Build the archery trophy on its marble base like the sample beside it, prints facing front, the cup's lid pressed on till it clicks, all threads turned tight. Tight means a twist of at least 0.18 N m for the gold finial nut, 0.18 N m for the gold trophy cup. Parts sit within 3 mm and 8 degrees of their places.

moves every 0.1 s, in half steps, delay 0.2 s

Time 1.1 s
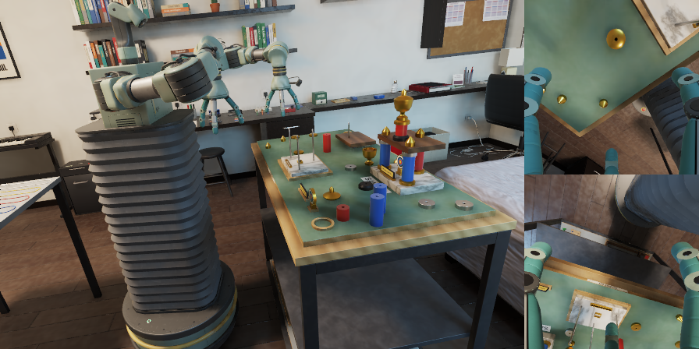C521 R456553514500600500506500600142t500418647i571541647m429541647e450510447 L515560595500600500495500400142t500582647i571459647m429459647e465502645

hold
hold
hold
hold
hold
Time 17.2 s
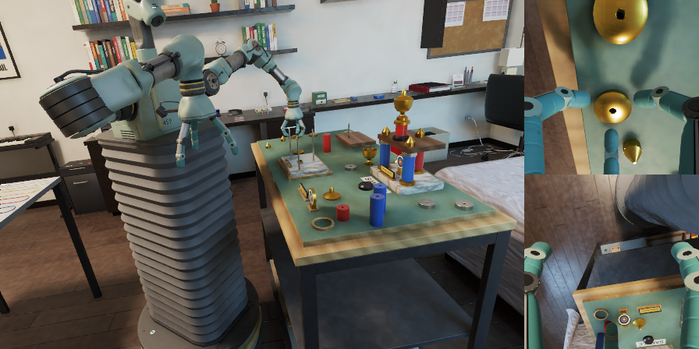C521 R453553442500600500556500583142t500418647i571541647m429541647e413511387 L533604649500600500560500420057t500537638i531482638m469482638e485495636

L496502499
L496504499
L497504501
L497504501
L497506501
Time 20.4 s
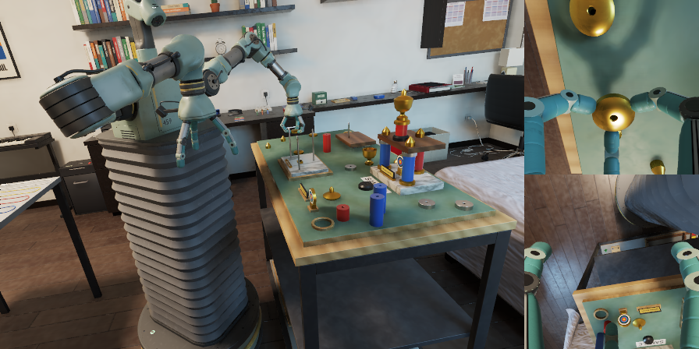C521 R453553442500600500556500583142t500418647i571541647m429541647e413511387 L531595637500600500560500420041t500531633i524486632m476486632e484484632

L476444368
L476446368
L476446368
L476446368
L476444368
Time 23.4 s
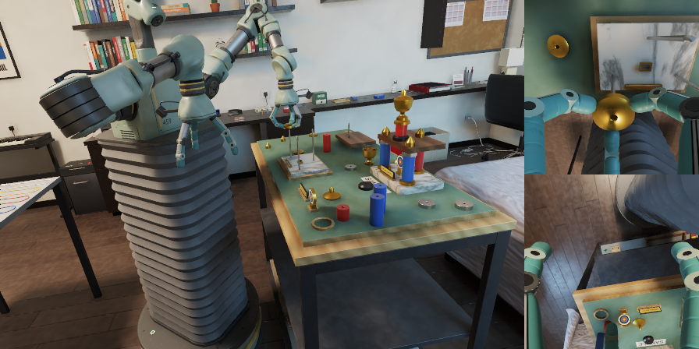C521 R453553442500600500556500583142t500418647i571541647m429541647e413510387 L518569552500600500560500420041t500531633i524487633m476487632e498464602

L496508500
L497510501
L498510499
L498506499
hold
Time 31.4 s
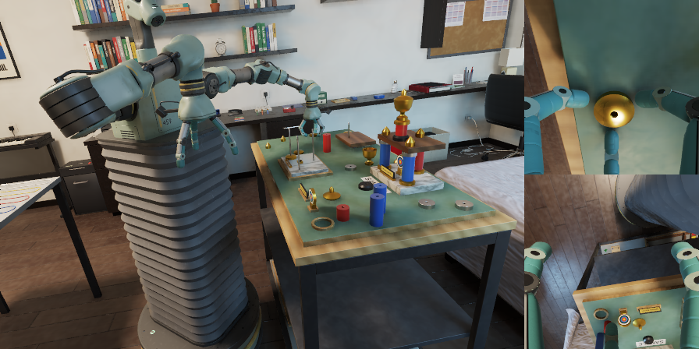C521 R453553442500600500556500583142t500418647i571541647m429541647e413511387 L557607650500600500560500420050t500533635i529484635m471483634e495519633

Li496502499m504502499
Li496503500m504502500
Lt500499500i499500500m500500501
Lt500498500i500499500m499500500
Lt500497500
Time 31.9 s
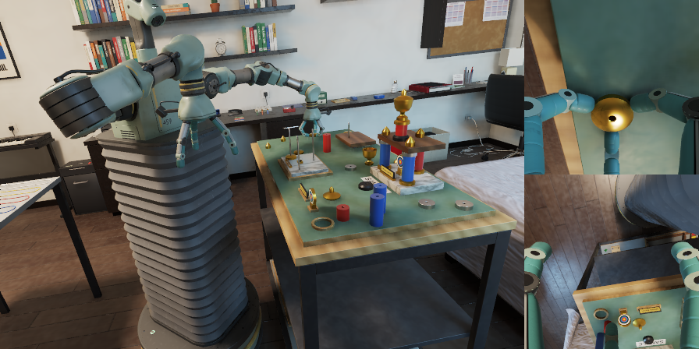C521 R453553442500600500556500583142t500418647i571541647m429541647e413511387 L557607651500600500560500420044t500531633i525486633m475486633e494520633

Lt500501500i496502498m503502498
Lt500499499i493504497m507504497
Lt500497498i491506496m510505496
hold
Li493503497m508503497
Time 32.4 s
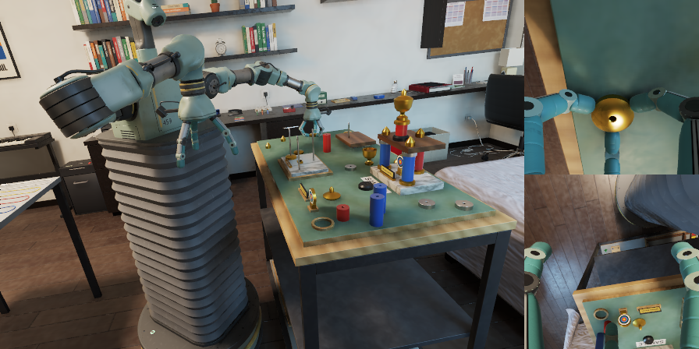C521 R453553442500600500556500583142t500418647i571541647m429541647e413511387 L557607650500600500560500420042t500530633i524487632m475487632e494520633

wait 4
L494494500
hold
hold
hold
L494470493
L491446484
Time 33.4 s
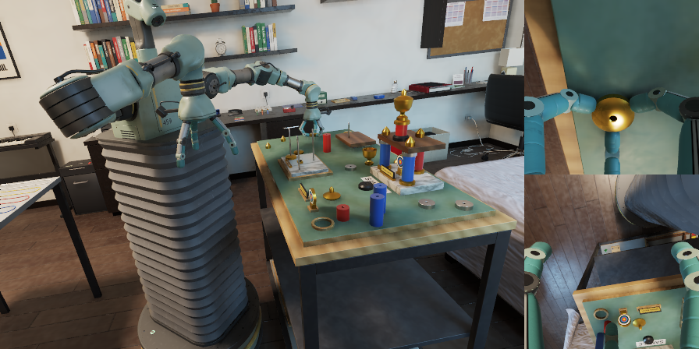C521 R453553442500600500556500583142t500418647i571541647m429541647e413511387 L557607651500600500560500420041t500530633i524487632m476487632e494519633

L488428451
L481432414
L475440382
L472446368
L473448364
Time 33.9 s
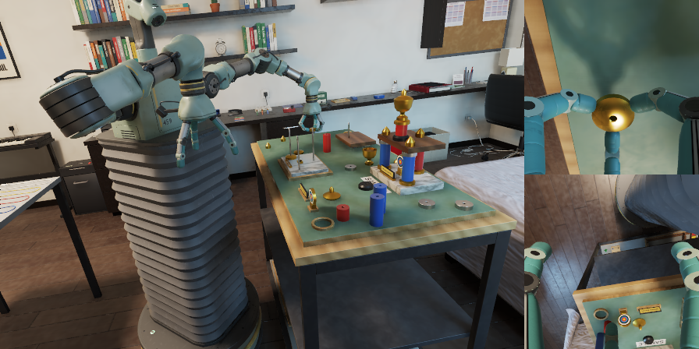C521 R453553442500600500556500583142t500418647i571541647m429541647e413511387 L555596639500600500560500420041t500530633i524487632m476487632e494501631

L474450363
L474450363
L474450363
L475450361
L476450361
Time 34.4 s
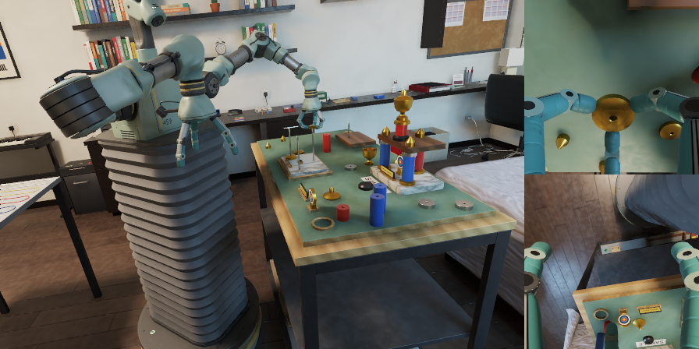C521 R453553442500600500556500583142t500418647i571541647m429541647e413511387 L550586611500600501560500420041t500530633i524487632m476487632e494485625

L476450361
L476450363
L474452363
L474452363
L474452363
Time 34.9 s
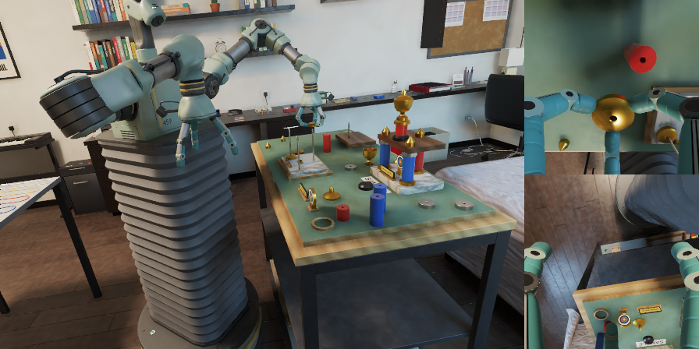C521 R453553442500600500556500583142t500418647i571541647m429541647e413511387 L546577582500600501560500420041t500530633i524487632m476487632e499475613

L476450363
L476450363
L476452363e527472414
L475458371e528490429
L478468387e532508448
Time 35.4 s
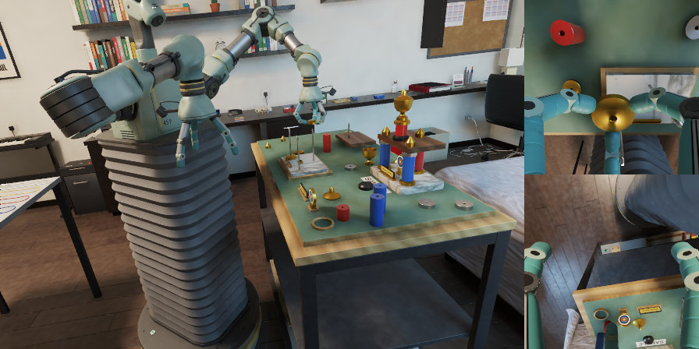C521 R453553442500600500556500583142t500418647i571541647m429541647e413510387 L541567553500600501560501420041t500530633i524487632m476487632e504466596

L484492422e533526469
L491514454e533536486
L496520482e525532496
hold
Lt500495498m507502498
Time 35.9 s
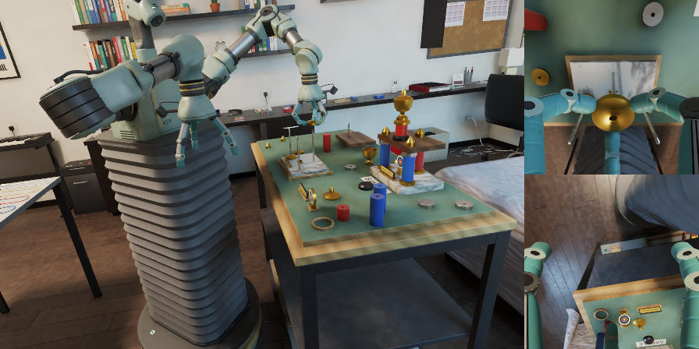C521 R453554442500600500556500583142t500418647i571541647m429541647e413510387 L538565537500600501560501420041t500530633i524487632m476487632e508468590

hold
L496498500
hold
hold
L499502502
L499504502
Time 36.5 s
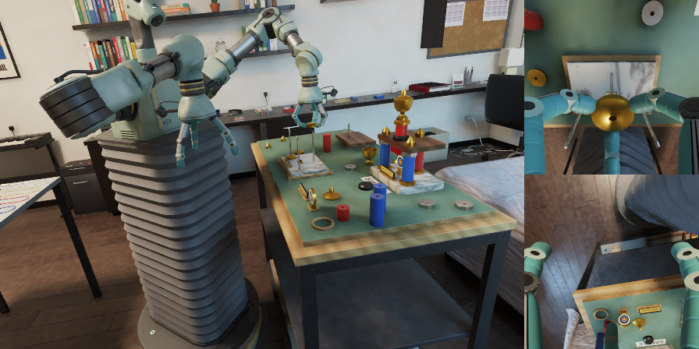C521 R453553442500600500556500583142t500418647i571541647m429541647e413510387 L538566537500600500560500420041t500530632i524487632m475486633e510471590

L500506504
L499506502
L499506502
L497508501
L497508501
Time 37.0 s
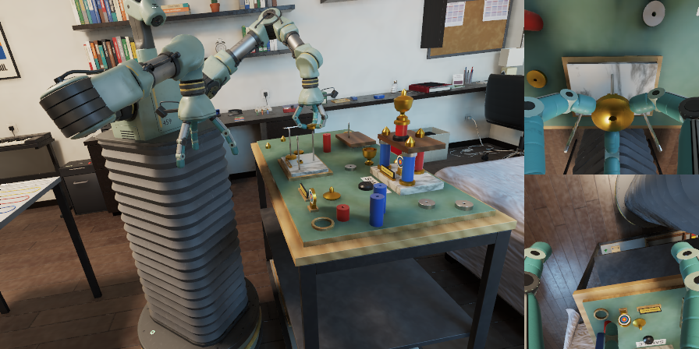C521 R453553442500600500556500583142t500418647i571541647m429541647e413510387 L539568537500600500560500420041t500530632i524487632m475486633e510472590

L497508501
L498508499
L498508499
L496510500
L496506500
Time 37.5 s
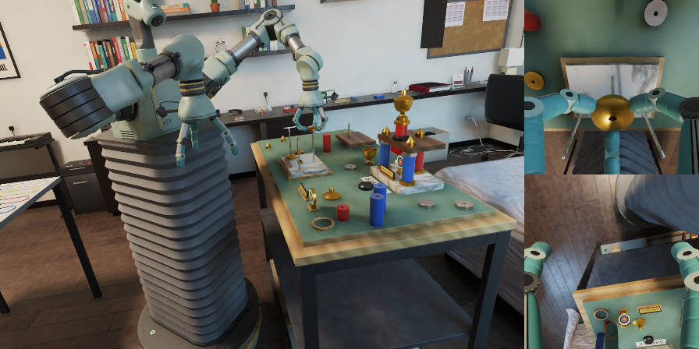C521 R453553442500600500556500583142t500418647i571541647m429541647e413510387 L539571537500600500560500420041t500530632i524487632m475486633e511473590

L496504500
hold
hold
Li494504498m508503496
hold
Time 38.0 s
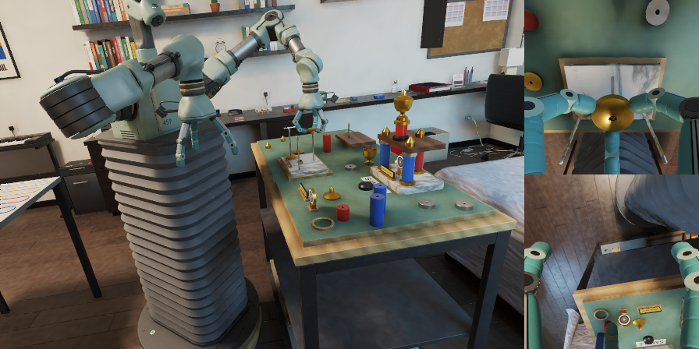C521 R453553442500600500556500583142t500418647i571541647m429541647e413510387 L539572537500600500560500420041t500530632i524487632m475486633e512473589

hold
hold
L499496502
L499498502i492503496m507503497
hold
L499498502
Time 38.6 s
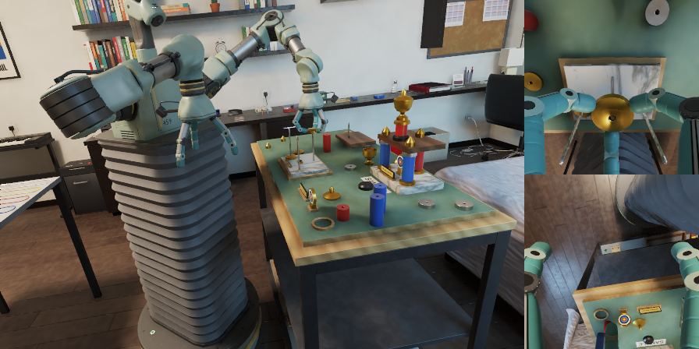C521 R453553442500600500556500583142t500418647i571541647m429541647e413510387 L539572537500600500560500420041t500530632i525487633m476486632e512473589

hold
hold
L499528502
L499556502
L499578502
L499578502
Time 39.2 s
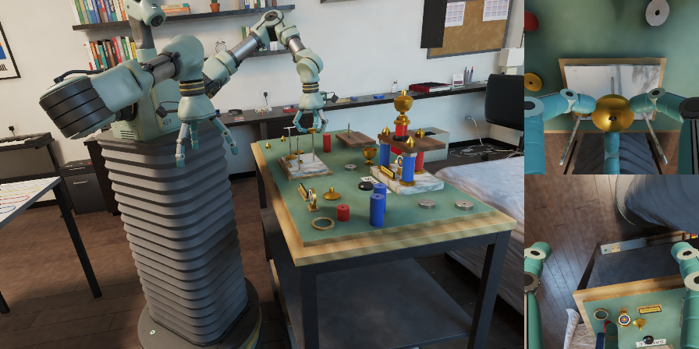C521 R453553442500600500556500583142t500418647i571541647m429541647e413510387 L539574537500600500560500420041t500530632i524487632m476486632e513475589

L499564502
L497550501
L497534501
L499524502
hold
